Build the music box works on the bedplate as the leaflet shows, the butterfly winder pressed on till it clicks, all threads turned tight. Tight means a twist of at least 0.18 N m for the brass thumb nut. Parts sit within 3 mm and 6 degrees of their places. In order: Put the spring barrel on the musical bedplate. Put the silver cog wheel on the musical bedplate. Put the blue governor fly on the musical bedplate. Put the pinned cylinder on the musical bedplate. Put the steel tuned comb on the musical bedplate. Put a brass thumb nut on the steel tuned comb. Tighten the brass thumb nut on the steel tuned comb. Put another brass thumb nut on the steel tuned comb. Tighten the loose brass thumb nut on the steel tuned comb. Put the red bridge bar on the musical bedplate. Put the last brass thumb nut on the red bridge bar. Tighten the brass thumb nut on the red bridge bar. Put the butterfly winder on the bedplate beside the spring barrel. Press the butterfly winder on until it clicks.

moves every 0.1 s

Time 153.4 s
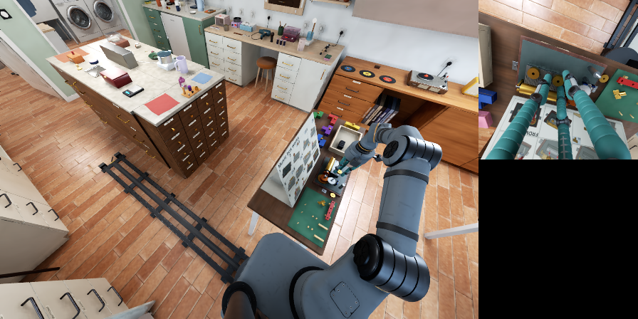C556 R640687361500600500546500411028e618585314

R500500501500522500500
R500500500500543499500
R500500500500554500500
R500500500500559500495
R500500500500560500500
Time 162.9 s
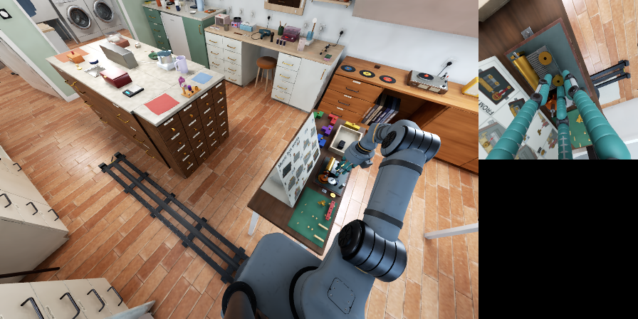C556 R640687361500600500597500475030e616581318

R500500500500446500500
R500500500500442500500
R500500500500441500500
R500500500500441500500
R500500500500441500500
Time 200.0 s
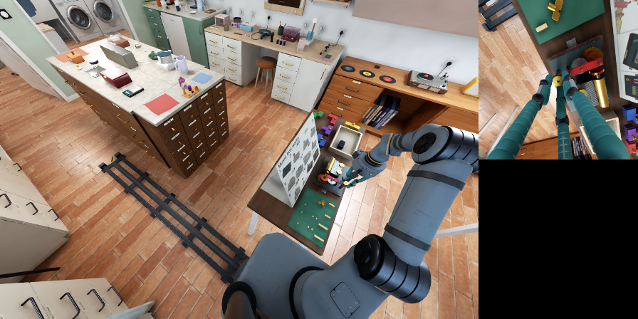C556 R638681341500600499407501537024e617567304

R499500501501560500500
R499500501501559500500
R499500501500558499500
R499500501500559499500
R499500501501559500500
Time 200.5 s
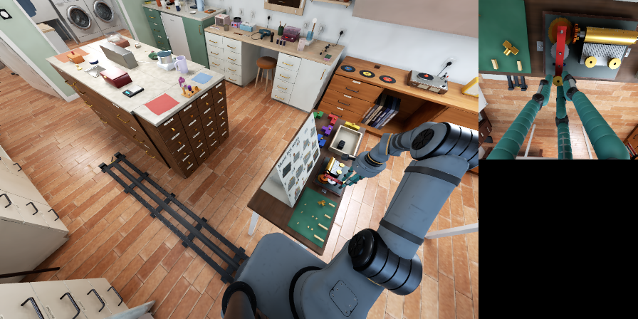C556 R639681341501600499490501600024e617566305

R499500501501559500500
R499500501500559500500
R499500501500559500500
R499500501500560499500e498499500
R499500501500560499500
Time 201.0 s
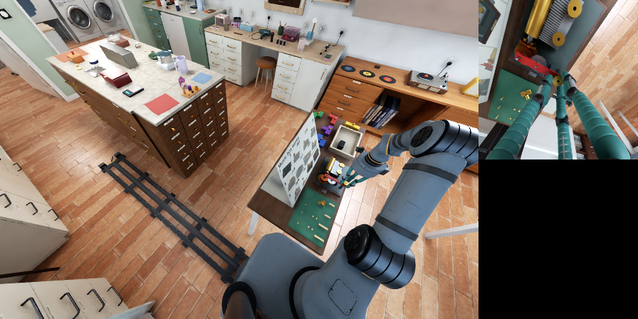C556 R639681341501600499585500553024e616565306

R499500501501558500500
R499500501501559500500
R499500501500558500500
R499500501500550500500
R499500501500538500500
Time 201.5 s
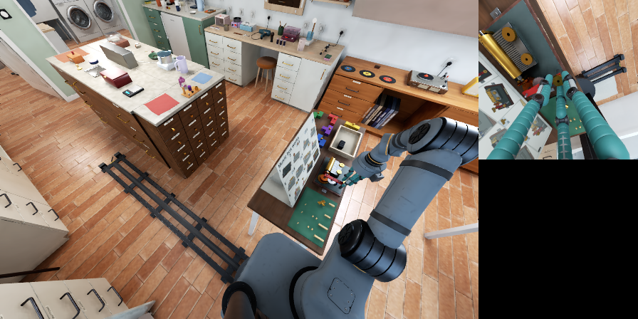C556 R639681341500600500591500458024e615565308

R499500501500521500500
R499500501500507500500
hold
hold
R499500501500485500510
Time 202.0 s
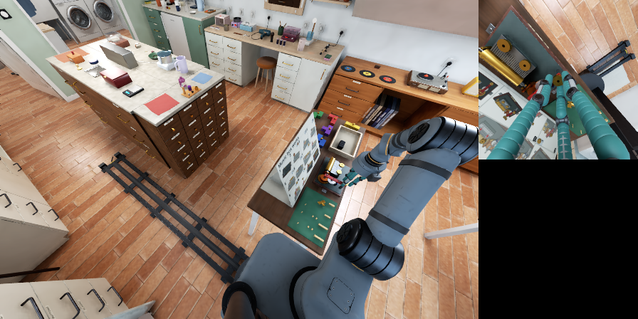C556 R639681341500600499586500448024e615565308

R499500501500469500506
R500500500500454500500
R501500499500445500500
R500500499500441500500
R500500500500441500500
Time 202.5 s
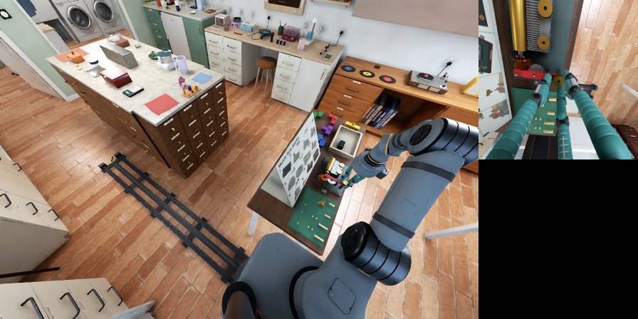C556 R638681341501600500593499537030e615565307

R500500500499441501500
R500500500499441501500
R500500500500441500500
R500500500500441500500
R500500500500441501500
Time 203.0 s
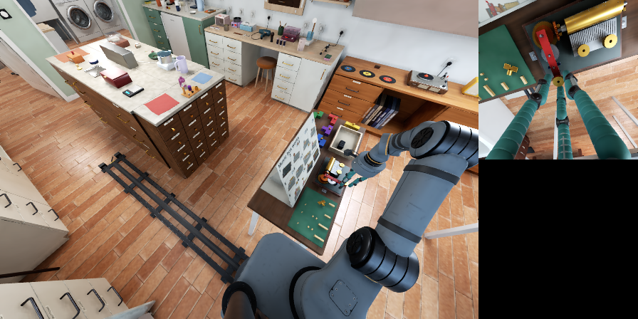C556 R638681341501600499508500600030e616566306

R501500500500441501500
R500500500500441501500
R500500500500441500500
R500500500500441500500
R500500500499441500500
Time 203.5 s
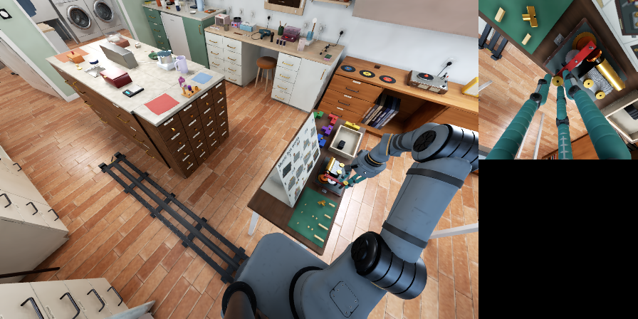C556 R638681341501600500415501553030e617566304

R500500500499441500500
R500500500500441501500
R500500500500441501500
R500500500500441500500e502504495
R500500500499441500500
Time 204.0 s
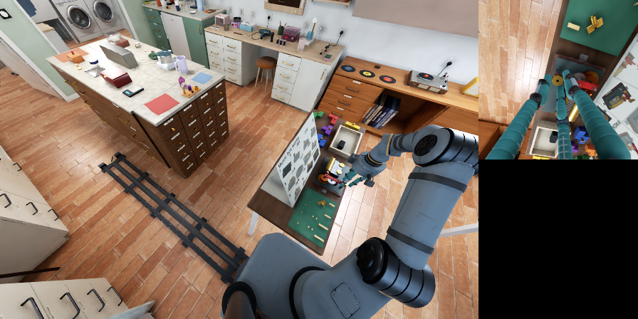C556 R639681341501600500414501448030e618568302

R500500500499441500500
R500500500500441500500
R500500500500441501500
R500500500499441501500
R500500500500443500500
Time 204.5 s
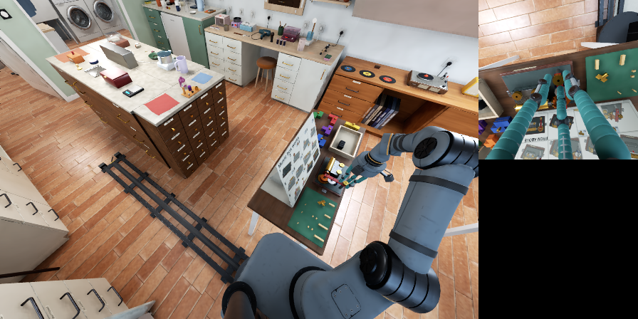C556 R638681341500600499506499400030e618569302

R500500500500451500500
R500500500500464500490
R500500500500492500500
R500500500500522500500
R500500500500543500500
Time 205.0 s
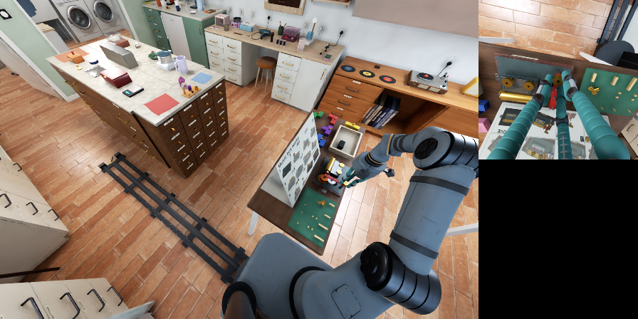C556 R638681341500600500523500403024e618569301

R499500501500554500500
R499500501500559500500
R499500501500560500496
R499500501500559499500
R499500501501559499500
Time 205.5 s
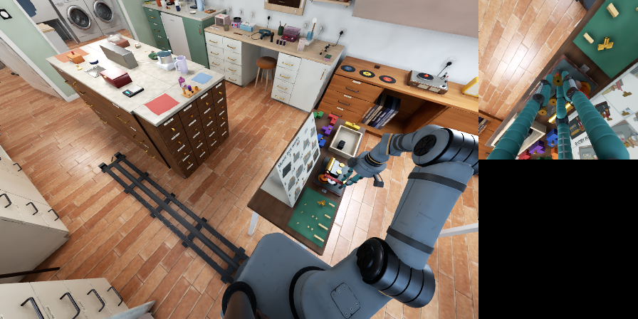C556 R639681341501600499425500434024e618568303

R499500501501559500500
R500500501501559500500e501501499
R499500501500559500500
R499500501501559500500
R499500501501559500500
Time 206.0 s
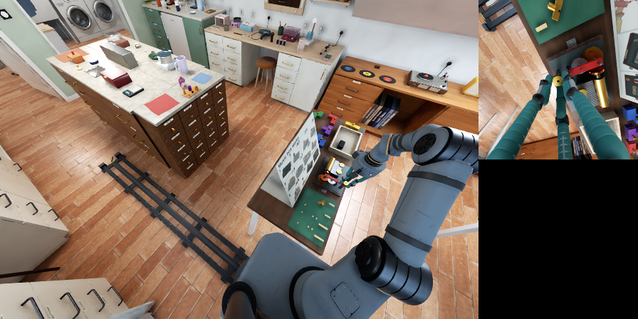C556 R639681341501600499407501537024e618568303

R499500501501559500500
R499500501501560500500
R499500501501560500500
R499500501501559500500
R499500501500559500500
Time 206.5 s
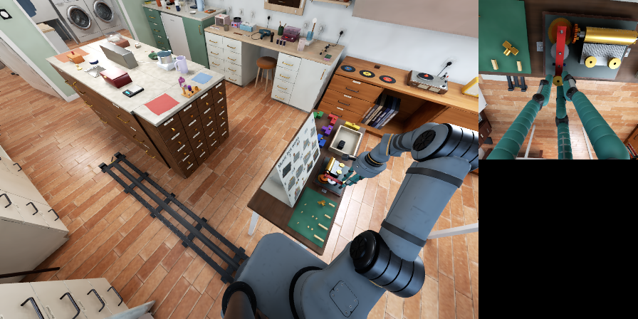C556 R639681341500600500490500600024e617566305

R499500501500559500500
R499500501500559499500
R499500501500559499500
R499500501501559499500
R499500501501560500500
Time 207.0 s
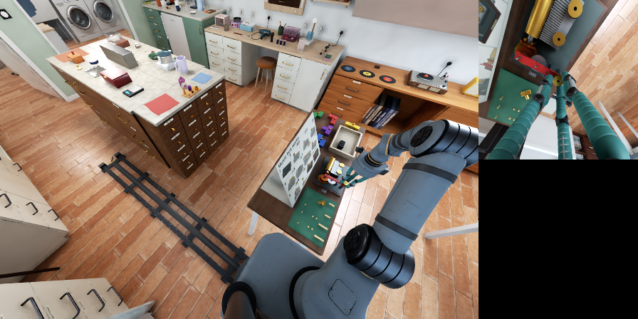C556 R639681341501600500584500554024e616565306

R499500501500559500500
R499500501500559500500
R499500501500557500500
R499500501500550500500
R499500501500539500500
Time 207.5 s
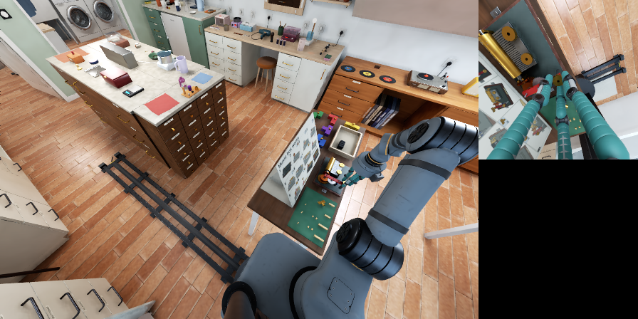C556 R639681341500600499591500458024e615565308

R499500501500522500500
hold
hold
hold
R499500501500485500510e502500496
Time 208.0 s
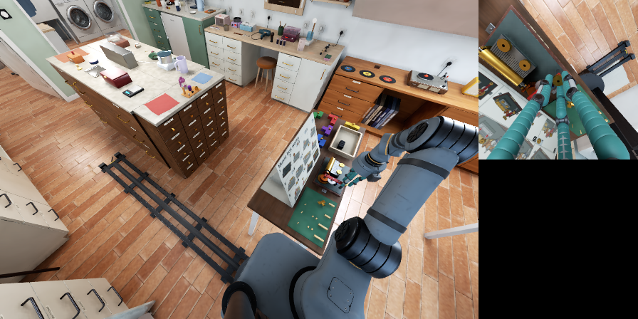C556 R639681341500600499586500449024e615565308

R499500501500469500506
R500500500500455500500
R501500500500446500500
R500500500500441500500
R500500499500440501500
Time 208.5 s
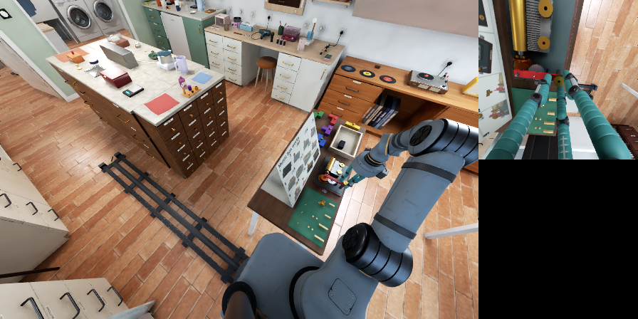C556 R638681341501600499593499537030e616565307

R500500500500441501500
R501500500500441500500
R500500500500442500500
R500500500500441500500
R500500500500441501500
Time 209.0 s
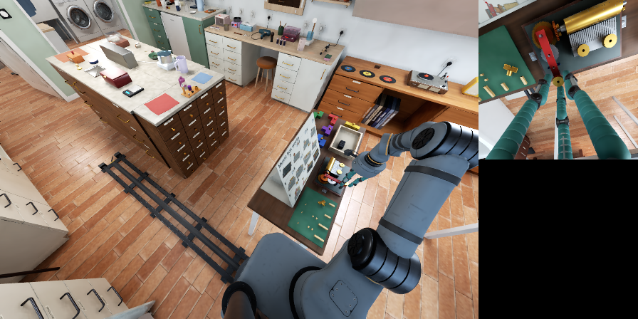C556 R638681341501600500509500600030e617566305

R500500500499441501500
R500500500499441500500
R500500500500441500500
R500500500500441501500
R500500500500441501500
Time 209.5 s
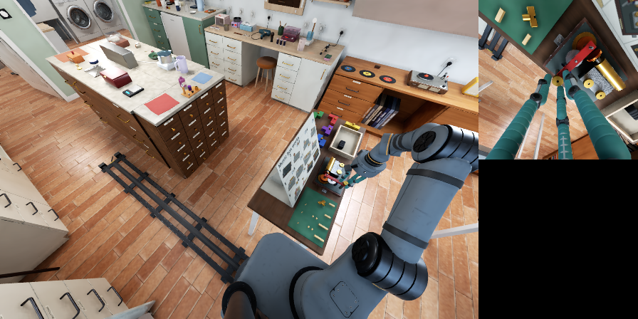C556 R639681341500600500415501553030e617567304

R500500500500441500500
R500500500500441500500
R500500500499441500500
R500500499499441500500
R500500500499441500500
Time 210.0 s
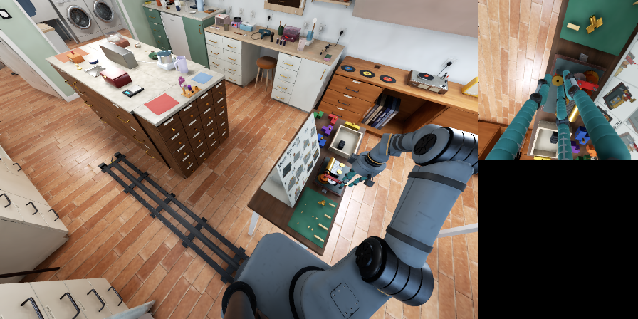C556 R638681341501600500414500449030e618567303

R500500500500441501500
R500500500500441501500
R501500500500441500500
R500500500500440500500
R500500500499442500500
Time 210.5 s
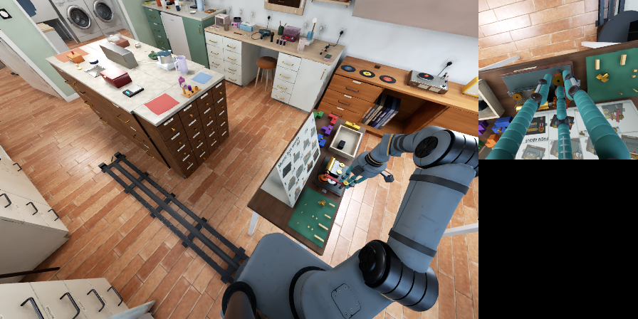C556 R639681341500600500506500400030e618568302

R500500500499451500500
R500500501500465500491
R500500500500493500500
R500500500500522500500e501503498
R499500500500543500500
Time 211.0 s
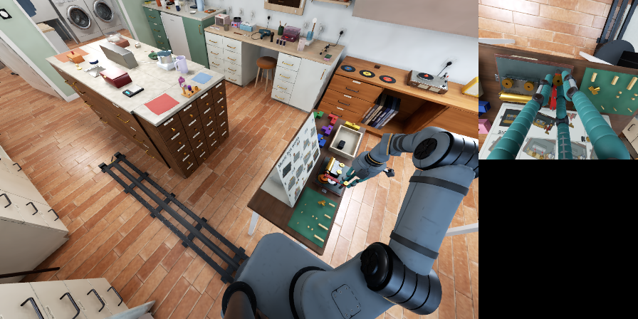C556 R639681341500600499522499402024e618569301

R500500501501555500500
R500500501501559500500
R499500501500559500495
R499500501500559500500
R499500501501559500500
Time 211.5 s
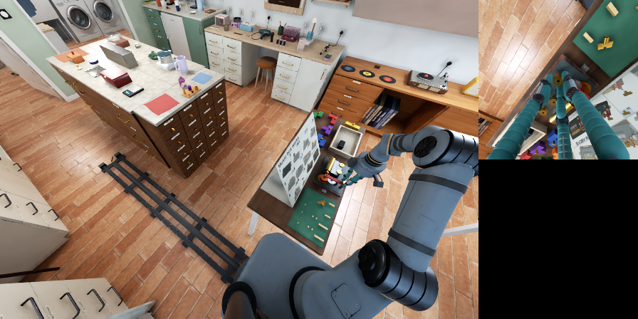C556 R639681341500600499424500435024e618568302

R499500501501559499500
R499500501500560500500
R499500501500560500500
R499500501501559500500
R499500501501559500500
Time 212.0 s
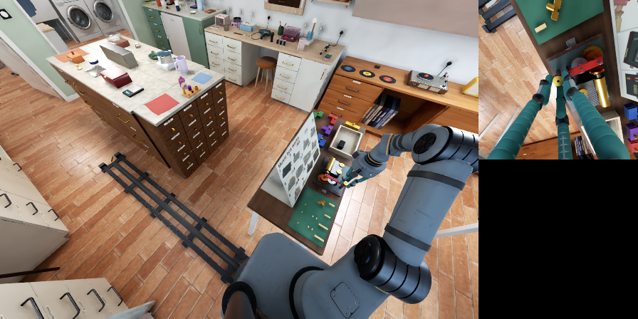C556 R639681341501600499408501538024e618567303

R499500501501559500500
R499500501501559500500
R499500501501559500500
R499500501500559500500
R499500501500560500500
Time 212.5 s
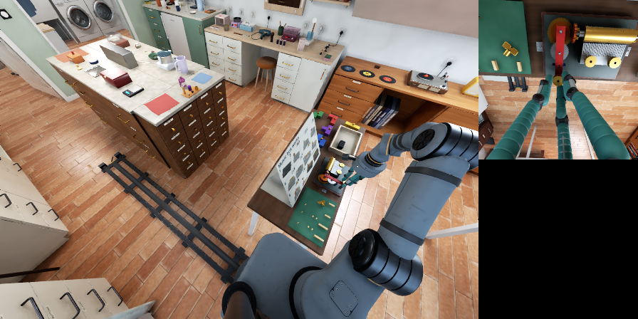C556 R639681341500600499492501600024e617566305

R499500501500559499500
R499500501501559499500
R499500501501559499500e499499500
R499500501500559500500
R499500501500559500500
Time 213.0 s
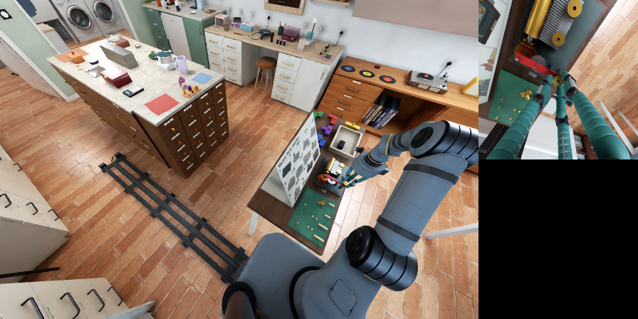C556 R638681341500600499585500553024e616566306

R499500501500559500500
R499500501501559500500
R499500501501558499500
R499500501500549500500
R499500501500538500500
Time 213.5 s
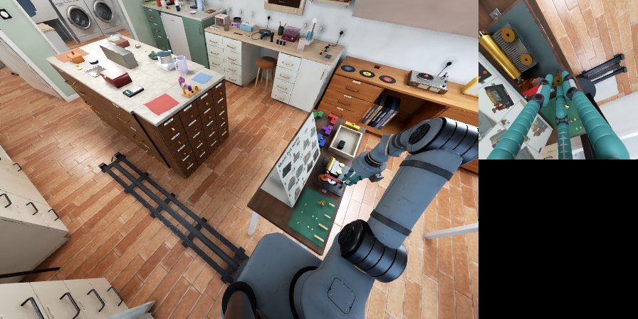C556 R639681341500600500590499457024e615565308

R499500501500522500500
hold
hold
hold
R499500501500485500510
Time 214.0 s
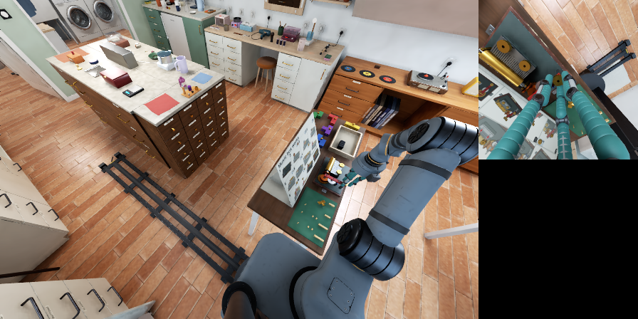C556 R639681341501600500585499447024e615565308

R499500501500469500506
R500500500500454500500
R500500499500445501500
R501500499499441501500
R500500500500441500500
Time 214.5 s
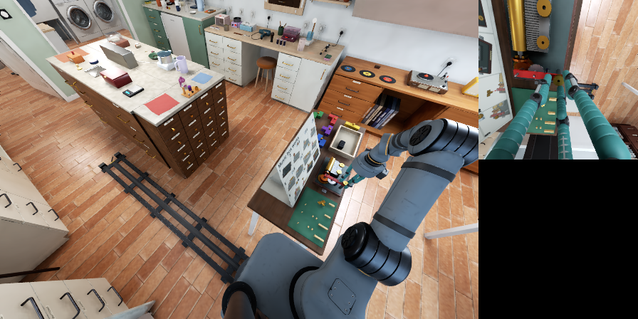C556 R639681341500600499593500537030e616565307

R500500501500441500500
R500500500500441500500
R500500500500440501500
R501500500500441501500
R500500500500441500500
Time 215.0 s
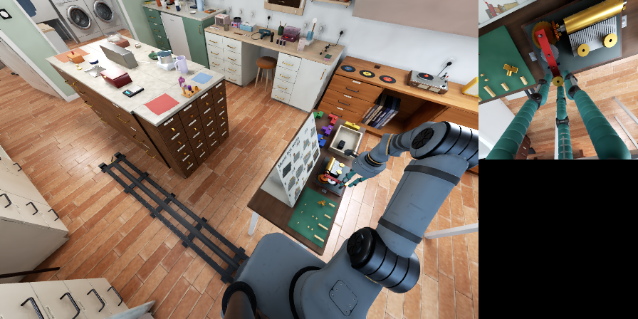C556 R639681341500600500510500600030e617566306

R500500500500441500500
R500500500499440500500
R500500500499441500500e502504495
R500500500500441501500
R500500499500440501500
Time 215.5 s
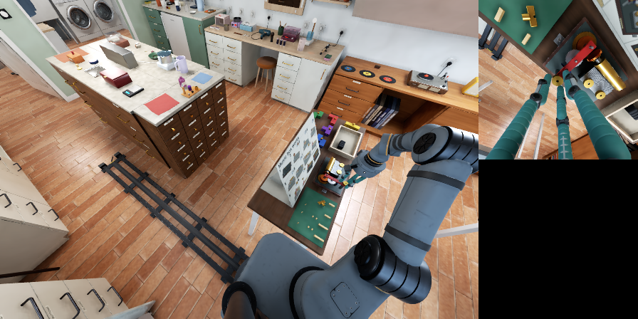C556 R639681341501600500415501553030e617567304

R500500500500441501500
R500500501500441500500
R500500500499441500500
R500500500499442500500
R500500500500451500500
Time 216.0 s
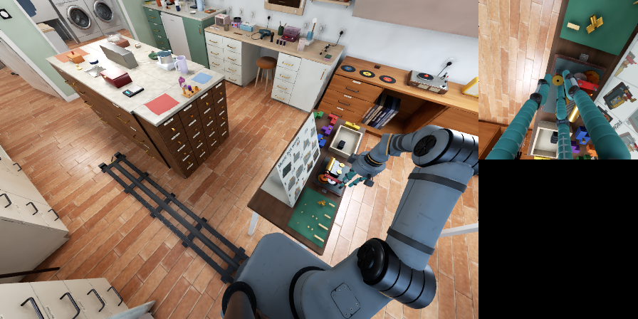C556 R639681341501600500413500451030e618568303

R500501500500464500485
R500500500500492500500
R500500500500519500500
R499500500500539500500
R499500501500549500500
